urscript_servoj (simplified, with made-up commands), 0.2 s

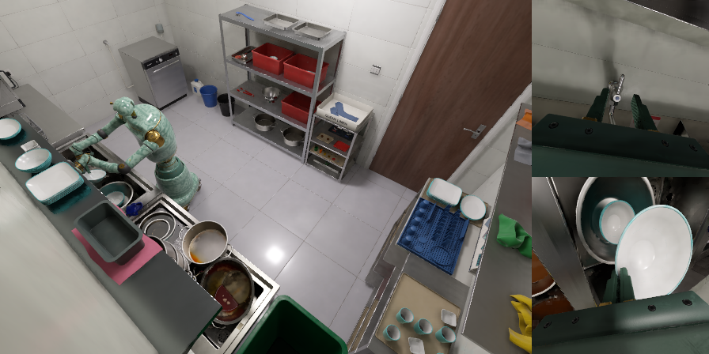R joints 61 28 -41 87 100 -100 56, 595 -123 873, 17 52 -84, -27 84 46, 2. L joints 85 7 -72 73 13 -86 103, 759 51 1070, 98 17 -9, -17 98 0, 40. Torso joints 254. Base. Camera 605 1918 2499, -47 -44 -76, -69 72 1
right: servoj([1.0653, 0.4946, -0.7102, 1.5196, 1.7524, -1.7418, 0.9731])
right: rq_move(249)
left: servoj([1.4758, 0.1242, -1.2509, 1.2711, 0.2197, -1.5018, 1.8016])
left: rq_move(162)
set_torso([0.254])
set_base([0.000, 0.000, 0.0000])

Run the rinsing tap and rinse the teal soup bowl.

right: servoj([1.0651, 0.3751, -0.7168, 1.4685, 1.6388, -1.6906, 0.9265])
right: rq_move(255)
left: servoj([1.4932, 0.1090, -1.2632, 1.2012, 0.2057, -1.4377, 1.7938])
